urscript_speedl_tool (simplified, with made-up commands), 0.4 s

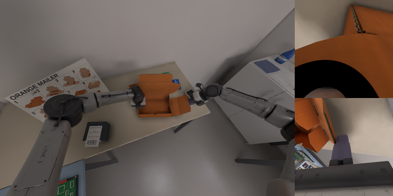R 287 607 312, -52 85 -1, 85 52 3, 0. L -61 656 308, 0 100 1, 100 0 2, 9. Base. Head -9 60. Camera 679, 0 87 50, 100 0 0

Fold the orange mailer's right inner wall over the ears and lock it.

right: speedl(in_tool([0.001, -0.203, -0.038, -0.14, 0.01, 0.01]), a=5)
right: rq_move(254)
left: speedl(in_tool([0.000, 0.000, 0.000, 0.00, 0.00, 0.00]), a=5)
left: rq_move(255)
set_base([0.000, 0.000, 0.000])
set_head([0.00, 0.00])
